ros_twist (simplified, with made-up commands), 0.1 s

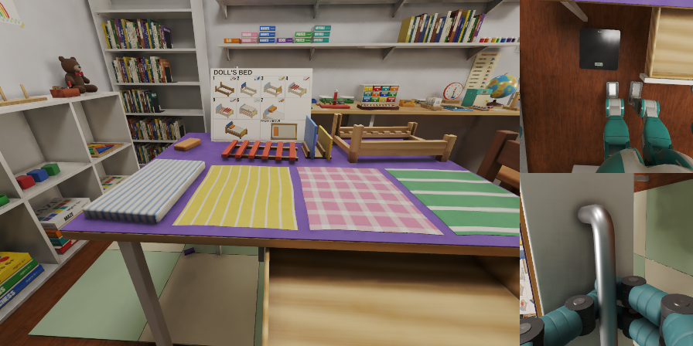R 262 -239 706, 93 0 -38, -38 -1 -93, 0, tips 0 -4 142, 12 0 143, -12 0 143. L 350 152 1153, 0 0 -100, 0 -100 0, 126, tips 0 75 145, 12 -74 147, -12 -74 147. Base. Head 3 26. Camera 200 5 1064, 90 5 -44, 5 -100 0

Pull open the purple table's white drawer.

right_twist: {linear: {x: -0.020, y: -0.008, z: 0.000}, angular: {x: 0.00, y: 0.00, z: 0.00}}
right_gripper: {position: 0.000}
right_thumb: {thumb_x: 0.000, thumb_y: 0.000, thumb_z: 0.000}
right_index: {index_x: 0.000, index_y: 0.000, index_z: 0.000}
right_middle: {middle_x: 0.000, middle_y: 0.000, middle_z: 0.000}
left_twist: {linear: {x: 0.000, y: 0.000, z: 0.000}, angular: {x: 0.00, y: 0.00, z: 0.00}}
left_gripper: {position: 0.126}
left_thumb: {thumb_x: 0.000, thumb_y: 0.000, thumb_z: 0.000}
left_index: {index_x: 0.000, index_y: 0.000, index_z: 0.000}
left_middle: {middle_x: 0.000, middle_y: 0.000, middle_z: 0.000}
cmd_vel: {linear: {x: 0.000, y: 0.000}, angular: {z: 0.00}}
head: {pan: 0.00, tilt: 0.00}
